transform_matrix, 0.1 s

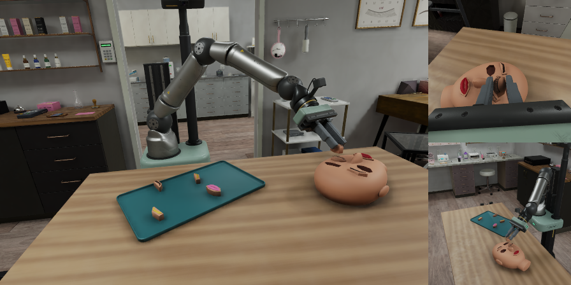R 567 525 134, 77 27 -57, 34 -94 1, 23. Camera 1112 141 363, -94 9 -34, 12 99 -5
matrix: 0.537 0.336 0.774 0.567 0.197 -0.942 0.272 0.525 0.820 0.006 -0.572 0.134; gripper: 0.023

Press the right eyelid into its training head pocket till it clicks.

matrix: 0.513 0.441 0.737 0.572 0.250 -0.898 0.363 0.540 0.821 -0.002 -0.571 0.133; gripper: 0.000
